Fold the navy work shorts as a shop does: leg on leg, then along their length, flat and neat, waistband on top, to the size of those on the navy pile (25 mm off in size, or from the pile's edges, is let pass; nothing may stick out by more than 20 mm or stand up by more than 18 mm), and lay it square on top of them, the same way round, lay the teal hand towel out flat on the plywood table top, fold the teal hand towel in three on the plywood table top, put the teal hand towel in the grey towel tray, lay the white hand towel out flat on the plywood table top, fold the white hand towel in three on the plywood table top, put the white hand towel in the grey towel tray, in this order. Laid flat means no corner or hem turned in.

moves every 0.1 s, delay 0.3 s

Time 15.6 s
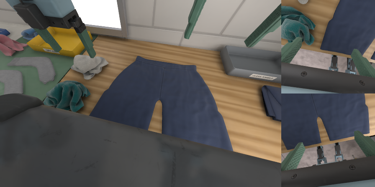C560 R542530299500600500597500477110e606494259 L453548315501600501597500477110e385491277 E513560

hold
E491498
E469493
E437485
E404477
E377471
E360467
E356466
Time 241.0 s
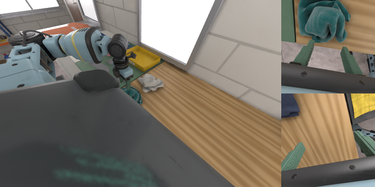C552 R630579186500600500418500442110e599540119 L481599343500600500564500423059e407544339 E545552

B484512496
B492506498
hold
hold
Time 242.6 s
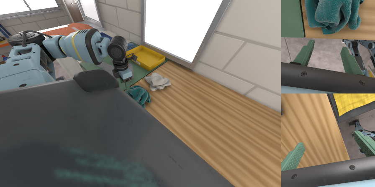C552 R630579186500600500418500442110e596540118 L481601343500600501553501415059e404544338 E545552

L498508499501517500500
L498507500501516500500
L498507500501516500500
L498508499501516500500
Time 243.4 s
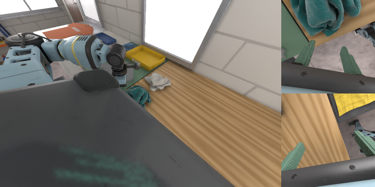C552 R630579186500600500418500442110e596540118 L479607342501600504507504400056e402545337 E545552

L498508500501517499500
L498508499501517500500
L498507499501516500500
L498508499501516500500
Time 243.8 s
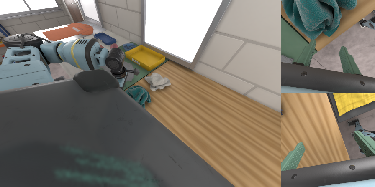C552 R630579186500600500418500442110e596540118 L478610342502600505485505401053e400545336 E545552

L498508499501516500500
L498508499501516500497
L498507499501516500500
L498507499501517500500
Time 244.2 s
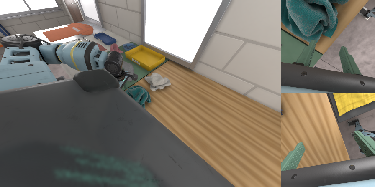C552 R630579186500600500418500442110e596540118 L477614342504600506459507409053e399545335 E545552

L498507499501516500500
L498506500500512500500
L499504500500508500500
L499502500500504500500
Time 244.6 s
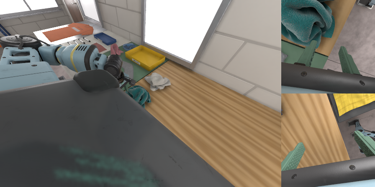C552 R630579186500600500418500442110e596540118 L476617341505600507437508422050e398545334 E545552

hold
hold
hold
L499506500500500500497
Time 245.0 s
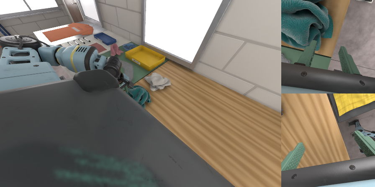C552 R630579186500600500418500442110e596540118 L475619341506600506430508429050e398545333 E545552

L499513499500500500492
L498521499
L498525499501501499495
L499527499
L500526500
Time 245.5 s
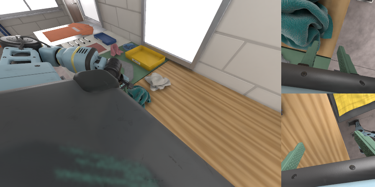C552 R630579186500600500418500442110e596540118 L475621341506600506430508429042e398546334 E545552

L501526501
L502526501
L502521502
L501514502500500500497
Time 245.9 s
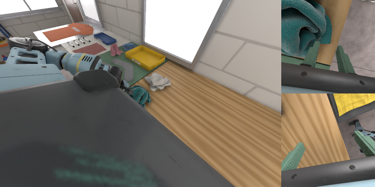C552 R630579186500600500418500442110e596540118 L474633341507600507429509430037e400548335 E545552

L501507501
hold
hold
hold
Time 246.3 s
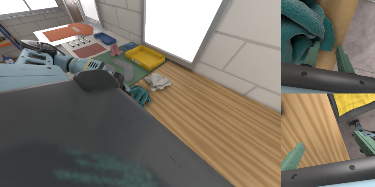C552 R630579186500600500418500442110e596540118 L475641342507600507429509430034e403551337 E545552

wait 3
L500501500
L500502500
L500503500
L500503501
L500503501
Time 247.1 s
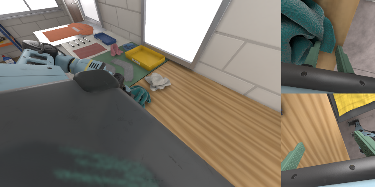C552 R630579186500600500418500442110e596540118 L475642342507600507429510430034e403552337 E545552

L500503500
hold
hold
hold
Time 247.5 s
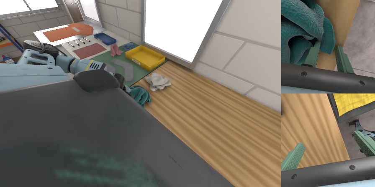C552 R630579186500600500418500442110e596540118 L475643342507600507429509430034e404552338 E545552

L500502501500500500497
L501502501
L502502502500500500496
L502502502
L502502502500500500497
hold
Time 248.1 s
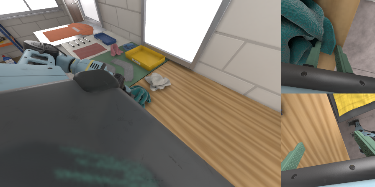C552 R630579186500600500418500442110e596540118 L475643342506600506429509430031e404552338 E545552

L501502502500500500496
L501502502
L501502502500499500497
hold
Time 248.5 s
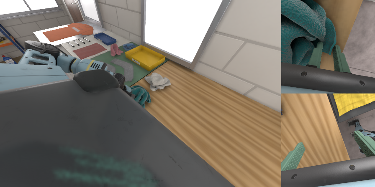C552 R630579186500600500418500442110e596540118 L476643343506600507429509430024e404552338 E545552

L501503502500500500496
hold
L502502502499500500493
L503502504499500500493
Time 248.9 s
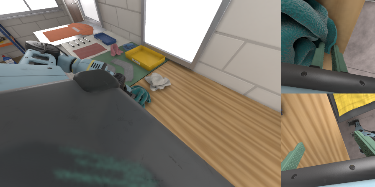C552 R630579186500600500418500442110e596540118 L477643343507600507430510430017e405553338 E545552

L503503504
hold
hold
hold
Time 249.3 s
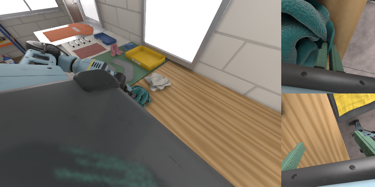C552 R630579186500600500418500442110e596540118 L477643344507600506429509430007e405553339 E545552

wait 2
R500500503501500500495 L501493501
R499500505502499500487 L503482501
R498499508503498501500 L506471501500500501495
R498499510504498501491 L508463500
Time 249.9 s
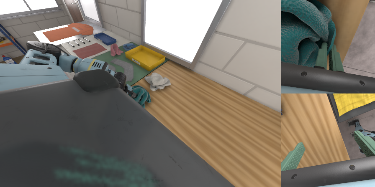C552 R630579186500600500418500442110e596540118 L478643345507600506429509430007e406553339 E545552

R499499512504499501500 L509460499
R498499512504499501492 L511462499
R498499513505498501500 L513464498
R498499514505498501500 L514466498501500500500
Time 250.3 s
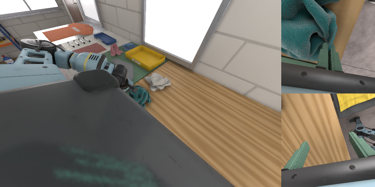C552 R629579189499600505420502440088e596540118 L481629345506600506429509430003e404550338 E545552

R498499515506498501500 L517469497502500499500
R497499516507497501500 L520471497503500497500
R496499518507497501500 L523472495504500496500
R496499519507497501500 L526474493504500496500
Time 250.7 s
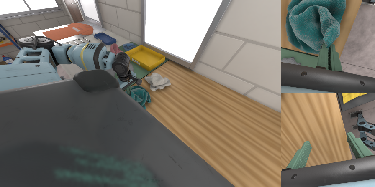C552 R629578194497599511421505439080e598540120 L485615344506600507429509430003e406548339 E545552

R497498519507497502500 L530475491504500496500e526498514
R497498520507497502500 L532476491504500496500e529496515
R497498521508497501500 L534476491504500496500
R496498521508497501500 L534476490504500496500
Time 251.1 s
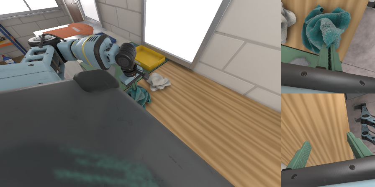C552 R627578203495597522424510436080e599540121 L497602341512599512430517431003e412548343 E545552

R496498521507497502500 L534476490504500496500
R496499522507497502500 L535476491504500496500
R496498522508497502500 L534475492504500495500
R496498521508497501500 L532474493505500495500
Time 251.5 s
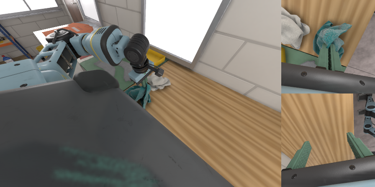C552 R625576212491594532427516434080e601541123 L511591336517597518431525432003e426546349 E545552

R496498520507497501500 L530473495506500494500
R496498520507497501500 L529472496506500493500
R497498520508497502500 L530471497507500492500
R497498518507497502500 L528473497508500493500
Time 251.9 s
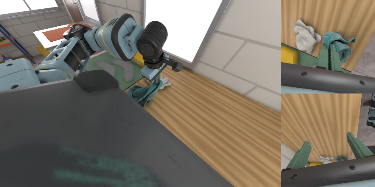C552 R624576220488591541429521433080e604542126 L523581333522595523433532433003e442544353 E545552

R498498511505498501500 L517483498505500495500
R499499504 L506493500502500498500
hold
hold
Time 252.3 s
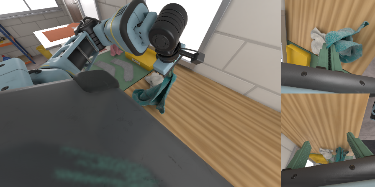C552 R622575229483585550432526432080e606542129 L537568331532589533437546438003e455539353 E545552

hold
hold
L500501499
L500501500
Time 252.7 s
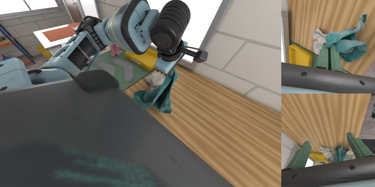C552 R622574229483585551432527432080e607542129 L537568332533588534438547438003e456538353 E545552

L501501500
hold
hold
hold
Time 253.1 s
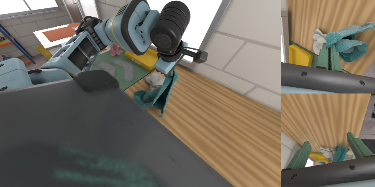C552 R622574229483585551432527432080e607542129 L537568332533588534438547438003e456538353 E545552

R498499508503499501500 L511485499504501495500
R497498516506498501500 L523471498507501492500e517484497
R497498519507498501500 L529465498508500491500
R497498519507498502500 L529467499508500491500
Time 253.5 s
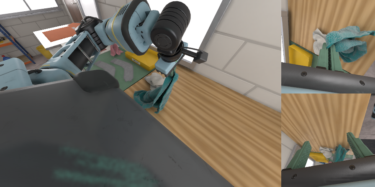C552 R622574229483584551432527432080e607542129 L538568332533588534438548438003e457539353 E545552

R496498521508497502500 L528467500509500491500
R496497521508497501500 L526466501509500491500
R496497520508497501500 L524466502508500491500
R496497520508497502500 L523465503508500491500
